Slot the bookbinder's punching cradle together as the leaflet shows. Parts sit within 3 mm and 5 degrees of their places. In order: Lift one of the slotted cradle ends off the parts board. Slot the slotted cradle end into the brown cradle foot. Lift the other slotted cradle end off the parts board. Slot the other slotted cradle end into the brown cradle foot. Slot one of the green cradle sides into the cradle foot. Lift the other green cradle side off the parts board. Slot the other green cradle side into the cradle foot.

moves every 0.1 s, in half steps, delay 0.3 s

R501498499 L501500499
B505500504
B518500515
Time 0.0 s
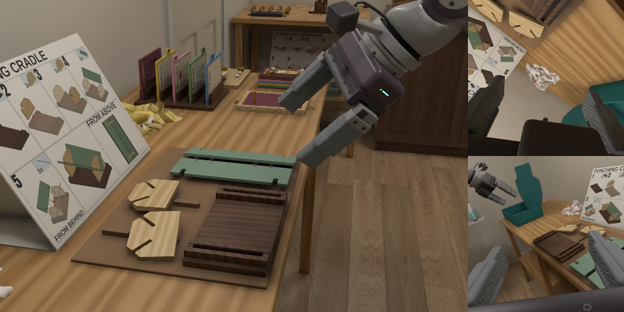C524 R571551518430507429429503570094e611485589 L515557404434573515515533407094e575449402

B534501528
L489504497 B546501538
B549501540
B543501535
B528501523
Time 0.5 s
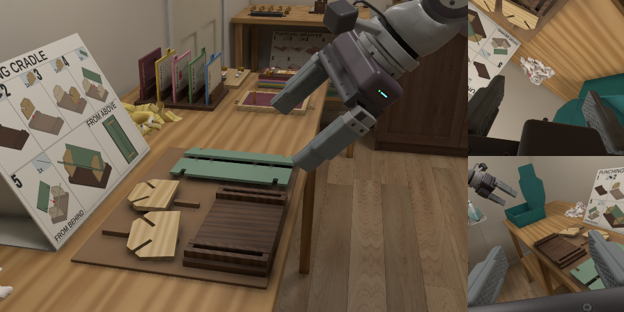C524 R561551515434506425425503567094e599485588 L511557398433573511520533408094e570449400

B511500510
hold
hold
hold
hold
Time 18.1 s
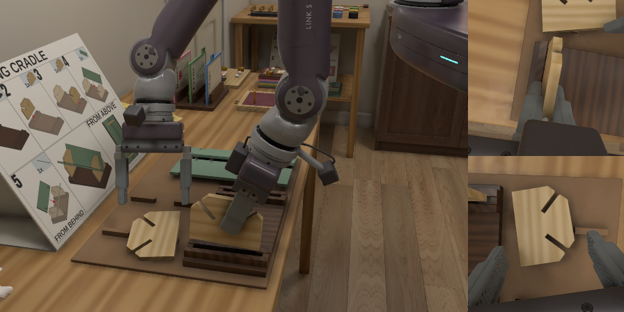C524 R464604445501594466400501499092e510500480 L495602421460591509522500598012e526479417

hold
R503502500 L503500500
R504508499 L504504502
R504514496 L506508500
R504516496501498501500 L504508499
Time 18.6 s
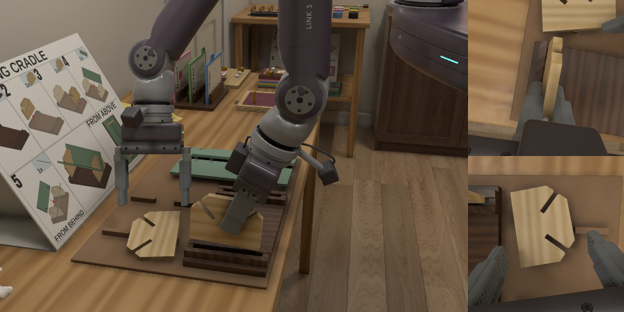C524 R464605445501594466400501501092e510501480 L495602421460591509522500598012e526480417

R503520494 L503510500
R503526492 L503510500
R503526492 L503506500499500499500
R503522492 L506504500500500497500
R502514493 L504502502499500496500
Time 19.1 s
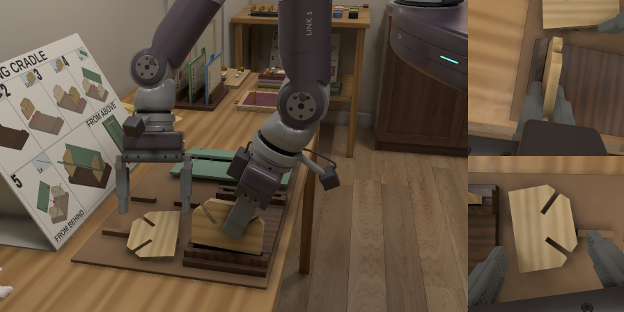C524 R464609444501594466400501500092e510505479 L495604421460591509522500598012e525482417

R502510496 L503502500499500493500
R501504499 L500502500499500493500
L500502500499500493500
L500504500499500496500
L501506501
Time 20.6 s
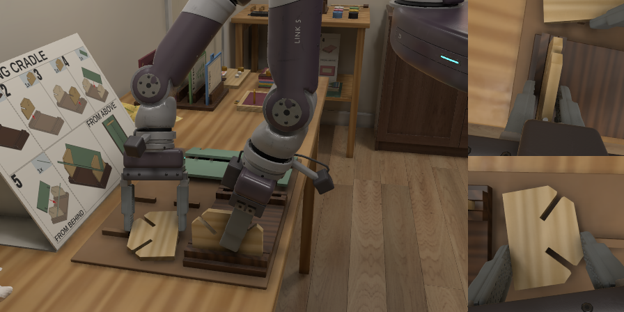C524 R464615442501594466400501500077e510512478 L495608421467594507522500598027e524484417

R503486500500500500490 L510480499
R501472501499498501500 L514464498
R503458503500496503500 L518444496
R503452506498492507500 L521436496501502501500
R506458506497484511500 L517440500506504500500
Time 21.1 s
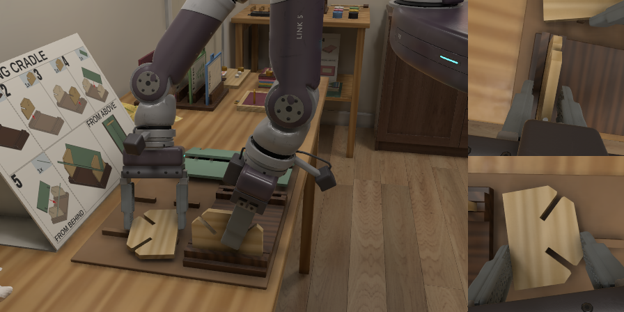C524 R464613441501594466400501500077e510510478 L496605421467594507522500598030e525483417

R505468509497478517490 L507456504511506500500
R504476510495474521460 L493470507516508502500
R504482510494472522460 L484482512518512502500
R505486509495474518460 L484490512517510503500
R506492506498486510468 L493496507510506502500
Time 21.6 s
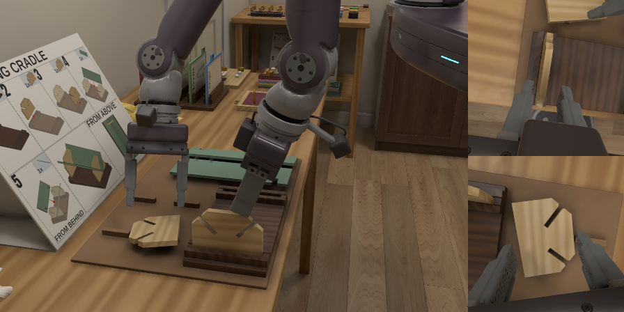C524 R465603443495593464401490487068e511498479 L499592421466593513525495597030e530470415

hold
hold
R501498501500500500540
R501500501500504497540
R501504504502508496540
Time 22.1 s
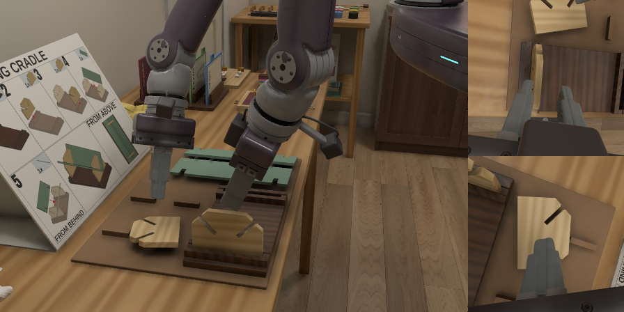C524 R465601444491591460406479474000e511494481 L496590423466591524530487594030e530469410

R500508508503512492540
R500512511505516487540
R500516514505520485514
R498514513505520485500
R500510508503516489500
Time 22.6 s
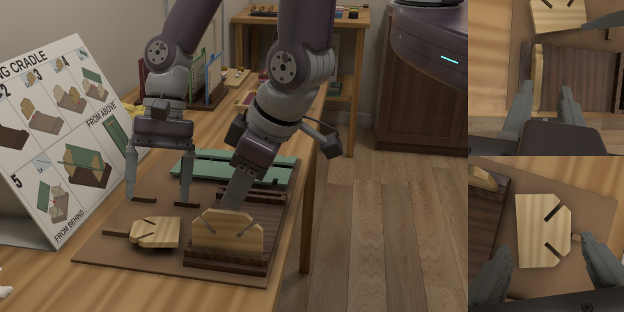C524 R465603445493592462403484480089e511495481 L496590423466591524530487594030e530469410

R500506506502510493500
hold
hold
R503496500500500500500
hold
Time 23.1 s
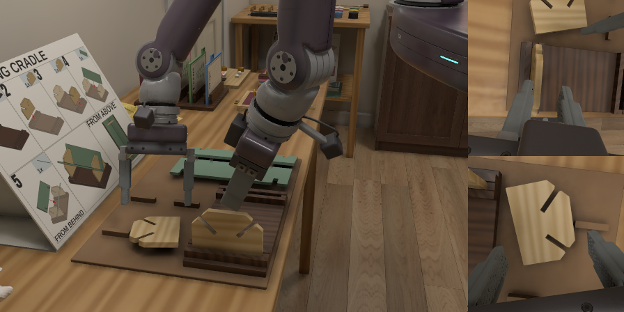C524 R464606448498594466400495493092e510500482 L496590423466591524530487594030e530469410

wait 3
R501504499
R502512496
R503522492
R503530489
R500532489
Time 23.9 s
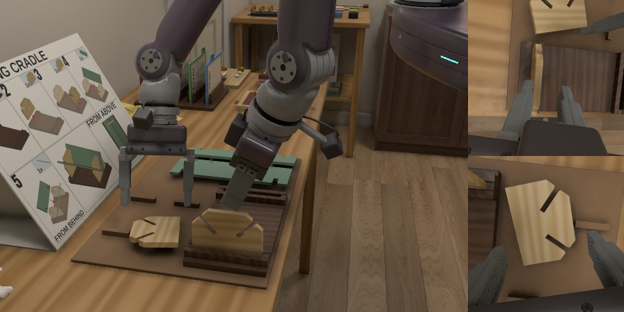C524 R464607447498594466400495493092e510500482 L496590423466591524530487594030e530469410

R502530490
R502522493
R502512496
R500504497
hold
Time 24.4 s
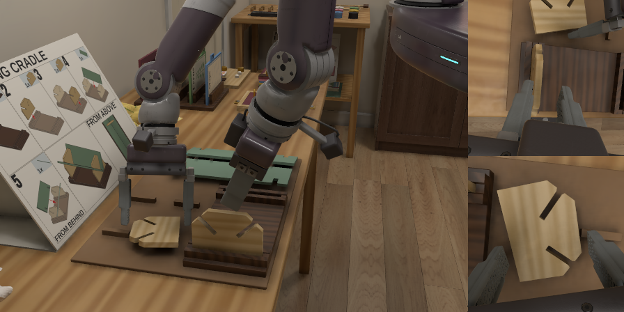C524 R464615445498594466400496493092e510508480 L496590423466591524530487594030e530469410

R503498500
R503498500500500500460
R503498500500500500460
R501498501500500500460
R501498501499500501490
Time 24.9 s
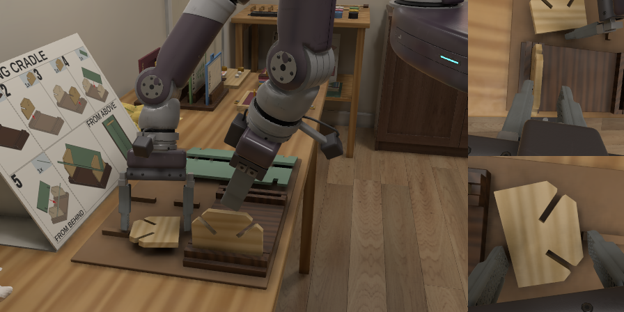C524 R464616444498594466400496493092e510511480 L496590423466591524530487594030e530469410

R501496501499500501490
R503490500500500500490 L500496503501500499500
R503480500 L500494506504502499500
R504464502500498503500 L498490510507504499500
R507452504498494507500 L498488513509504497500
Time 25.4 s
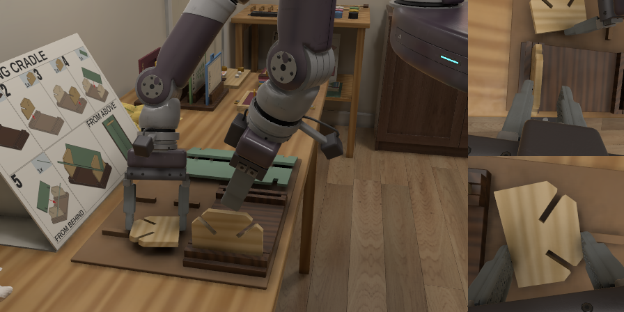C524 R464616444498594465400495493077e510511480 L496590423466591524530487594030e530469410

R511452506495486513500 L497486517511506497500
R514460509494480517500 L497486517513506496500
R517470512492476521500 L495486518513506496500
R519476515492476524500 L497486517513506496500
R521480516492474527500 L497486517513506496500
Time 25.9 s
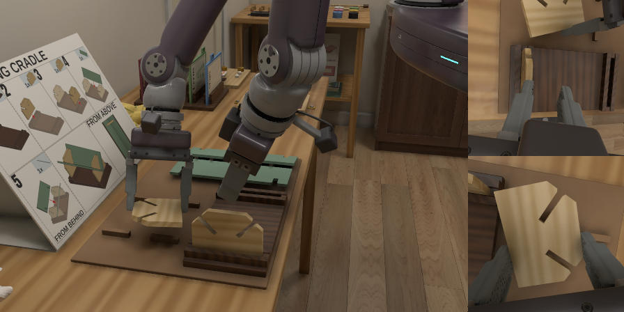C524 R465606445494593463402488487077e510500480 L495588426469590532534479592030e530468409

R521480516492472527500 L497484517513506496500
R521480513492472527500 L495486515513506496500
R521478513491472525500 L495486515513506496500
R519478512491472525500 L497486517513506496500
R522478512489472527500 L495484518513506496500
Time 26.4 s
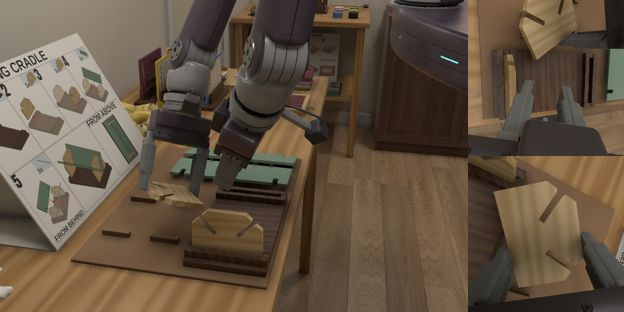C524 R470601448483587454412465467077e514491484 L493584430475587543537467587030e530468407

R522478512491472528500 L494484517513506496500
R522478512492472527500 L495484515513506496500
R521478510492472527500 L497484517513506496500
R521478510491472525500 L497484517513506496500
R522478512489472527500 L495484515513506496500
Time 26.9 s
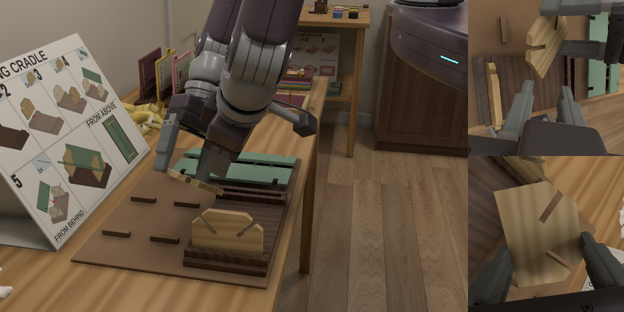C524 R475595451475577442434443452077e520489491 L491581434481582554540456580030e529469406

R522478512489474527500 L495486515511506495500
R522478512491474525500 L495486515511504495500
R521480510494476522500 L497486514511504497500
R517486506494482517500 L498488510509504497500
R513490505495488513500 L500492506507502499500
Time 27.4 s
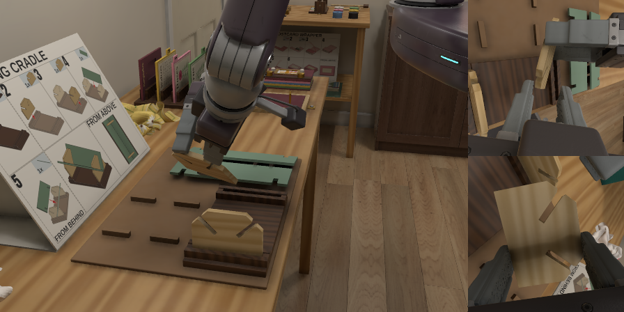C524 R480590454474566429462426445077e524489498 L490577438488576563542446573030e528471405

hold
hold
L503498500
hold
hold
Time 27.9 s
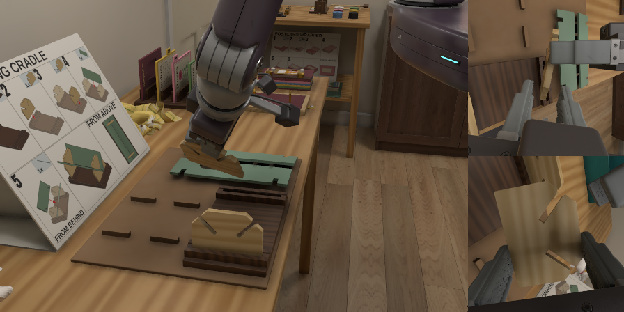C524 R483587456475560424478420444077e526489502 L489576440490572568543441569030e528472405

hold
L503506509
L501516518500502500500
L499530534
L497542544501500501500
L497546547
L497544544
L498532532
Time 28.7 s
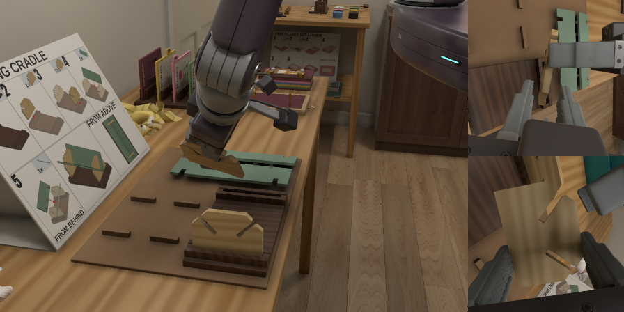C524 R483587455475560424478420444077e526489502 L489579444491572568543441568030e526475407

L499520520
hold
hold
L503498500
L503498500500500500470
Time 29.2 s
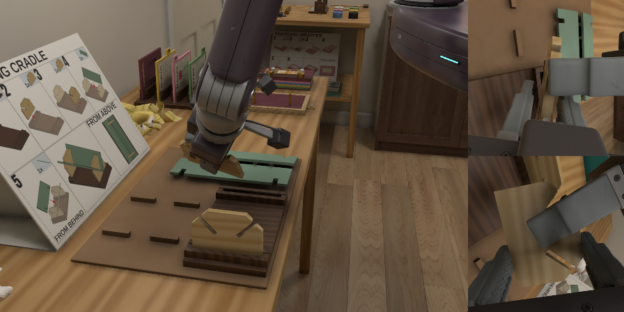C524 R483587456475560424478420444077e526489502 L488589453490572569543441568030e523484414

hold
hold
hold
R501498499500498500515
hold
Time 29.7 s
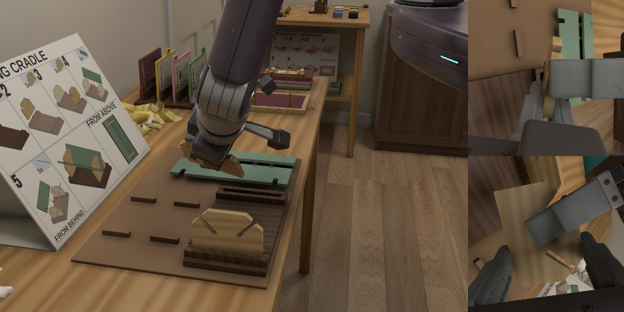C524 R483587456475560424478420444077e526489502 L488589454490572569543441568013e523484414

hold
R503498500
R504496502
R505492509
R508490517501500499500
R512490533507500499500 L504500502499498501500
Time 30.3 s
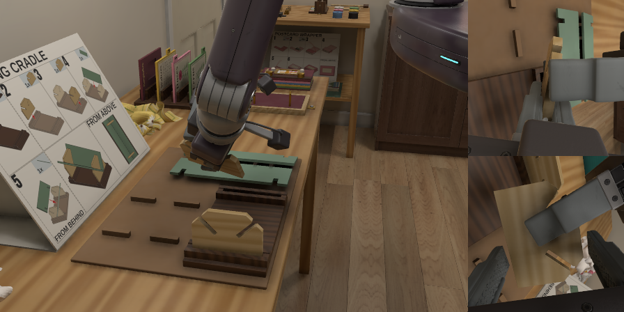C524 R483587456475560424479420444092e526489502 L488589454490572569543441568012e523484414

R517496550513498496485 L507502504494496503500
R521508566520496495500 L514504512487494504500
R522522576529496492500 L521506519480490508500
R525530581534496492500 L528510523474486511500
R525532584537496493500 L533512524469484510500
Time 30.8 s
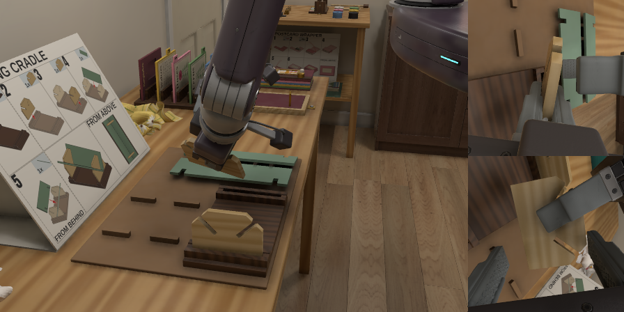C524 R485586462476563426478423441092e527486505 L488590454489573567543442570012e523484415

R525534584538496491500 L535512525469484510500
R525534584537496490500 L535512525469482510500
R525534584537494490500 L536512524467482512500
R523534586538494491500 L535510522467482512500
R523534586538496491500 L535510522469482510500
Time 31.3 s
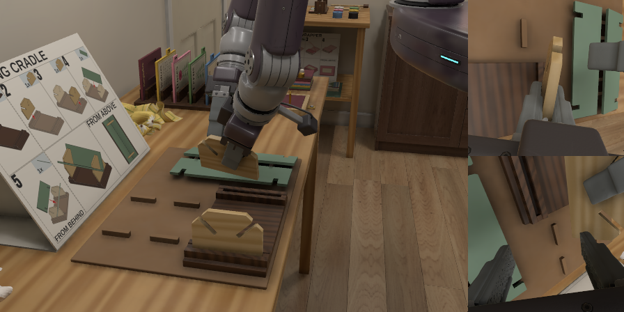C524 R491594485485585449475447419077e527481511 L496593461474586544536466587012e528476429

R525532584538496491500 L532514519470484509500
R523530580537496493500 L527520513477488508500
R522526573534496492500 L517526509484490507500
R517520556527496494500 L508524503491494503500
R513512537518498496500 L503518500
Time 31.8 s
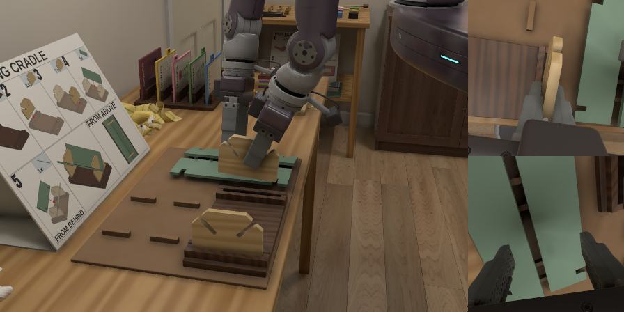C524 R497603507494597478476477406077e523481516 L504597467462591515525495597012e538475450

R508506517 L500510497
R504502504504500499500
hold
R503498500
hold
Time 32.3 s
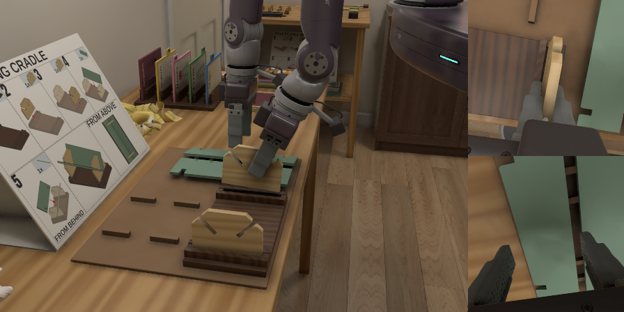C524 R500607518498600494478493403077e517481518 L505602468460591508522500598012e539480456

R504502499 L501500499
R503506497 L501504499
R503510497 L501508499
R504514499 L503510497
R504518499 L504508499
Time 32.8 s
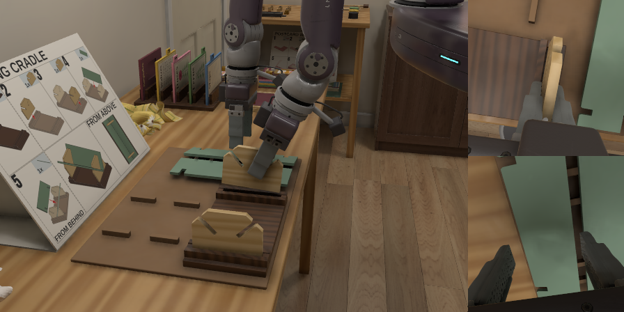C524 R500608518499600494478494403077e516482518 L505602468460591509522500598012e539481456

R503518497 L503508500
R503516497 L504506499499500499500
R503512497 L504504499
R503510497 L504502499499500496500
R501508499 L501500499499500493500
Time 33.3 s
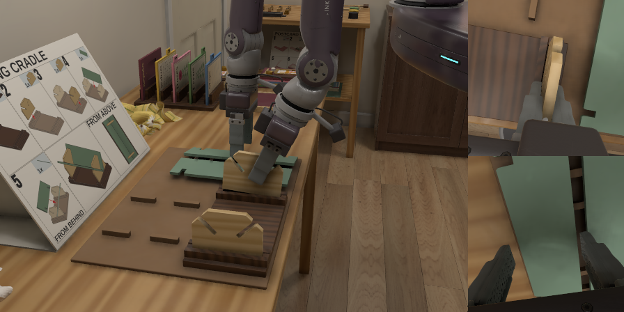C524 R501612518499600494478494403077e516486518 L506605468460591508522501598012e539483457

R501510499 L501502499500500492500
R503514497 L500502500500500494500
R503512497 L500504500499500496500
R501508499 L500506500
L501506499
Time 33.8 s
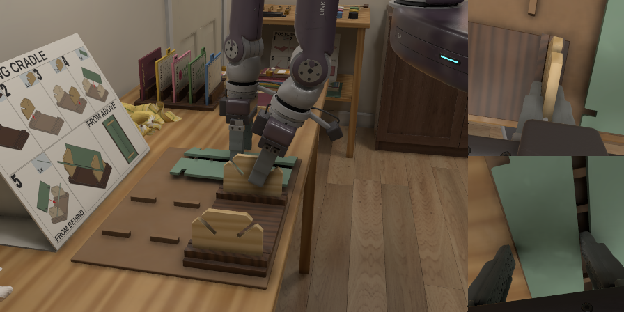C524 R500615518499600494478494403077e516489518 L506606468465593507522501598012e538484456

R501500499 L501506499
hold
hold
hold
R501498499500500500460 L501500499501500501518
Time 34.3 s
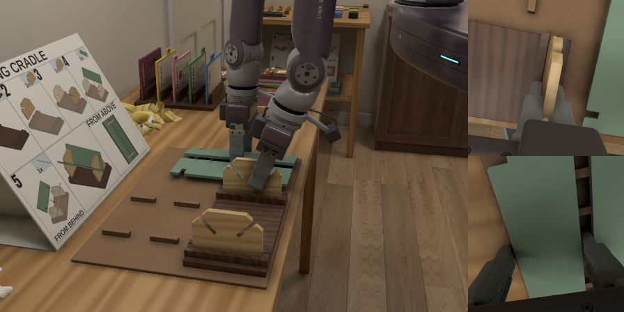C524 R501617518499600494478494403077e515491518 L506608468467594507522501598012e537485456

R501498499500500500460
R501498499500500500460
R501498499500500500490
R501494499500500500490 L503492497
R503486497500500500490 L507482496
R502472496 L514464495
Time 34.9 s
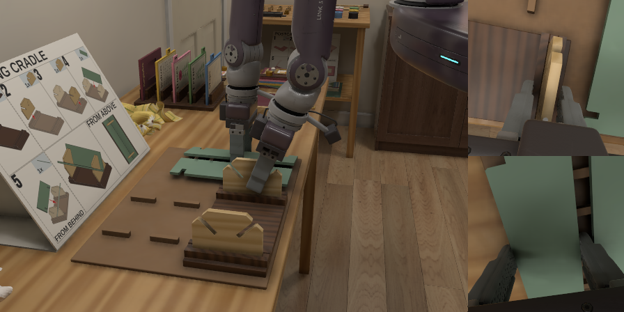C524 R500617518499600494478494403071e515491518 L505608468466594507522500598030e537485456

R502456493499504501500 L523444492
R503446483496510501500 L526434487499498499500
R502442470492518500500 L530438477499494499500
R500446459489526500500 L528450463499490499500
R498452452487530501500 L527462447500486497500
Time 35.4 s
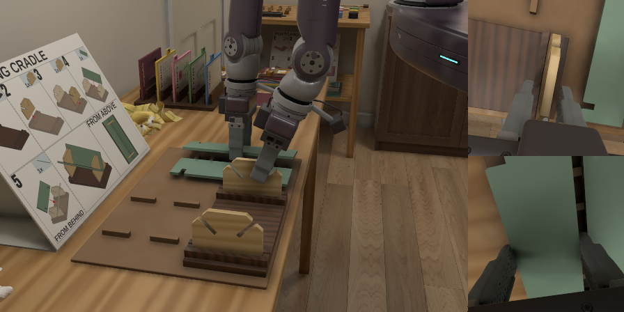C524 R500612517499600494477494403071e516486518 L508601467466594507522500598030e539478456

R497456448484534501500 L524472436499482496500
R496456446484534501500 L524478433499480496500
R496458446484534501500 L526480431499480496500
R496458446483534502500 L526478431497480497500
R493462446484534504500e520476478 L525478430497480497500
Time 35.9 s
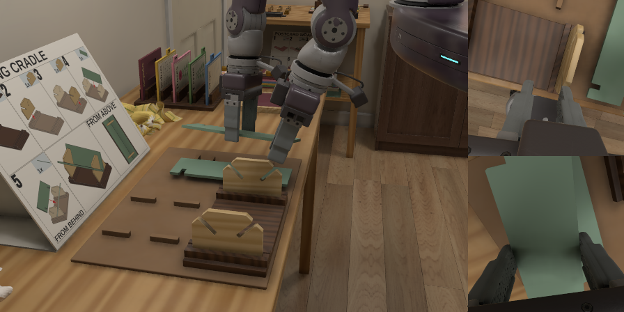C524 R500600508496599487458486410071e522475513 L514589459467594504514500599030e543465449

R487468446487534504500 L525480430499480499500
R480480444490536507500 L525480430500478497500
R476490443493536510500 L525480430499478496500
R472494441494536511500 L525478430497480497500
R470494443495534513500 L526480431497480497500
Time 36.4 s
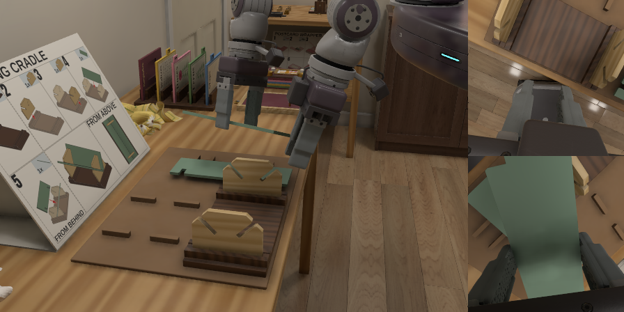C524 R497590493487596476431474433071e528468507 L520583439470595497494501600030e543459439

R468496443494534514500 L526480431497480497500e513480449
R468498443494536514500 L526480431499480496500
R469498444495536513500 L526480431499480496500
R469494444495534513500 L524478433497478497500
R470496445495534513500 L523480434497480497500
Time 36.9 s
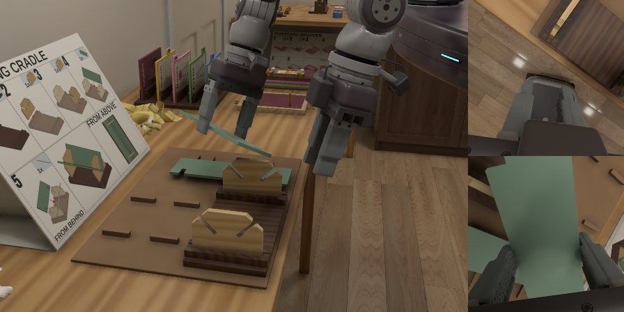C524 R490589480472593477417465456071e536472497 L526579423473596492478502597030e544453427

R472498447495536513500 L523480437497482497500
R479500449497536511500 L520484448497484497500
R484500451501534513500e514534462 L515488464497488497500
R490500457507534513500e503524453 L509492478499492499500
R495502460510532513500
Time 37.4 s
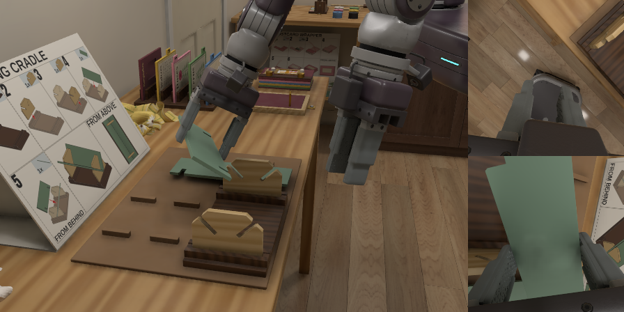C524 R481589464455588486412453489071e545482488 L532573405479597487460504591030e549448413

R507508466508530512500e500524450
R514510471505524509500e497518453
R516512479506516506500e497516465
R514512489503508503500
R511508495
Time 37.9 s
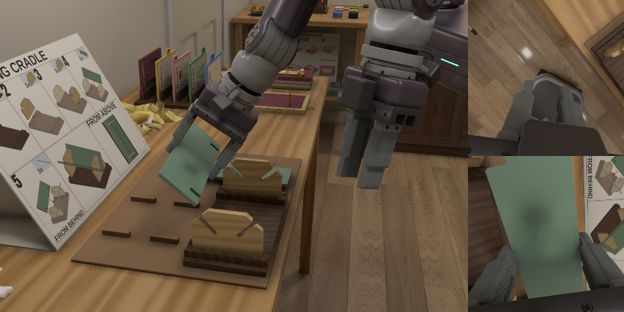C524 R478590453445583506418445513071e547490477 L534571399481597485454505589030e551446409

R506504500
hold
hold
hold
hold
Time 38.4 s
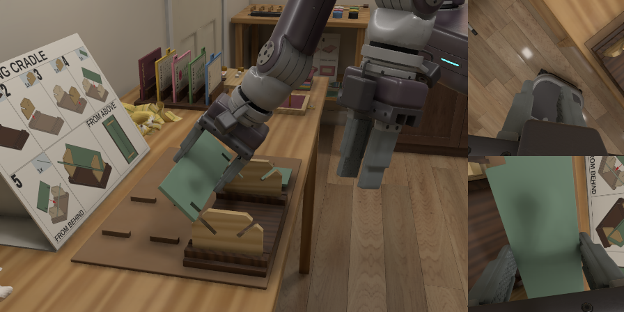C524 R481593449443581512420442518071e547492472 L534571399481597485454505589030e551446409

R503500503501500501500
R504502504503500503500
R504504504
R510508502501500501500
R516512499
R518516496e502508490
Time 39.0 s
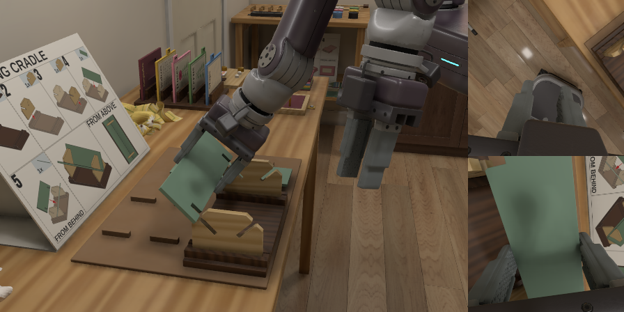C524 R481594450443581513421441517071e547493472 L534571399481597485454505589030e551446409

R518516496e500506489
R517514498
R516512499
R516510499
R516510499
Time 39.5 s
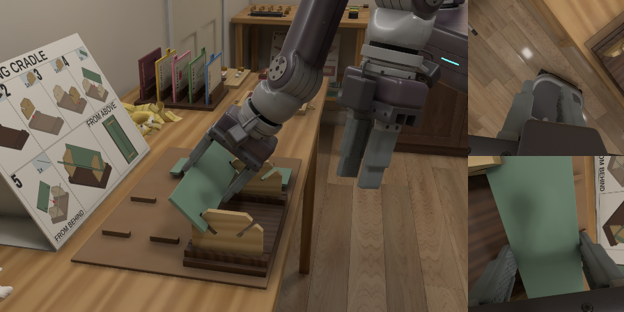C524 R485597449442581514421441517071e548495470 L534571399481597485454505589030e551446409

R513510499e500506492
R514512498e499506490
R517512498e503508492
R517514498e506510494
R513510499e503508494
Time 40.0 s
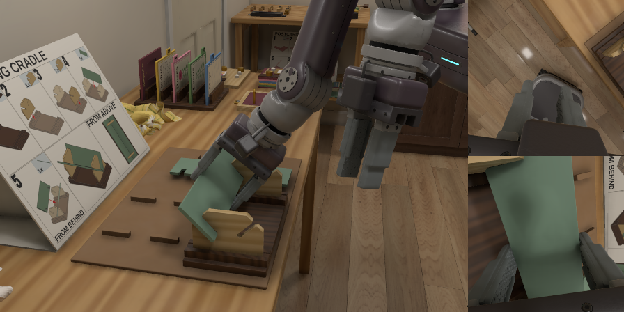C524 R488601449442581514421441517071e549497469 L534571399481597485454505589030e551446409

R511508500e502506496
hold
hold
R503500500500500500514
hold
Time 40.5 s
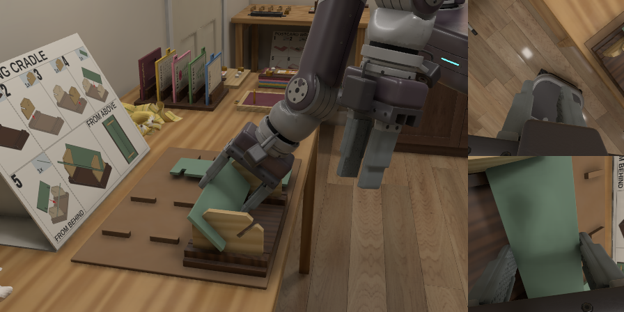C524 R491604448442580514421441517071e550499467 L534571399481597485454505589030e551446409

hold
R501498501
R503496503
R508488500
R516478499500500500460
R521464502500496503460e513462502 L503498503e501500501
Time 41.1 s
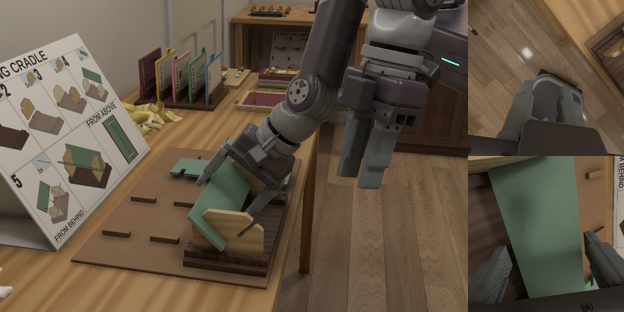C524 R491604448442580514421441517085e550499467 L534571399481597485454505589030e551446409

R524454511497492506460e517450509 L501496510499504501540e504500507
R522454529497486508478e520452527 L499494525499512501540e511498520
R507452543497480514500e520458544 L496488542497518503540e516494534
R498456557497474517500e510460548 L493484565497526503523e520492547
R493460562497470520500e497460547 L489482579496532504500e525490556
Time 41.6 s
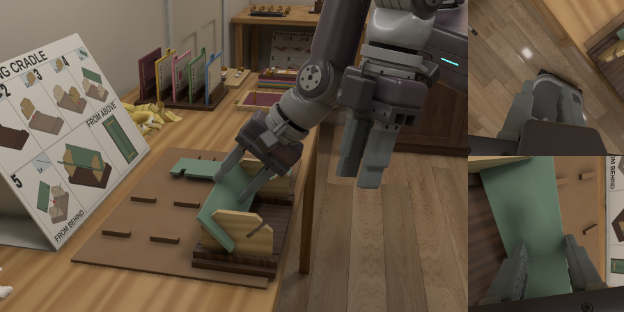C524 R494599448441580512422440516043e553492468 L534571399481597485454505589030e551446410

R491462563495470518500e489464546 L488482586496536504500e531490556
R494462561494470520500e485470551 L488482586496536504500e533492552
R494460561494470520500e480474555 L489484587497536506500e530494549
R497462561494470520500e474480560 L489490587497532506500e520500550
R496464562497470520500e467486567 L488506589497526503500e504514557
